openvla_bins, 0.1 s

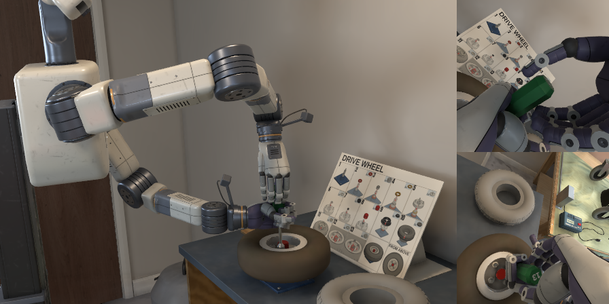R 132 105 1469, 1 83 56, 13 55 -83, 40, tips 15 19 124, 21 74 125, 4 74 126, -12 74 122, -28 76 109. L 181 160 1443, 80 11 -60, -60 18 -78, 14, tips 15 -7 124, 20 -37 70, 6 -36 68, -9 -35 60, -21 -37 55. Base. Camera 1562, -6 -97 -24

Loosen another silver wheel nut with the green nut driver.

128 128 128 128 128 128 106 128 128 128 128 128 128 128 128 128 128 128 128 128 128 128 128 128 128 128 128 128 45 128 128 128 128 128 128 128 128 128 128 128 128 128 128 128 128 128 128
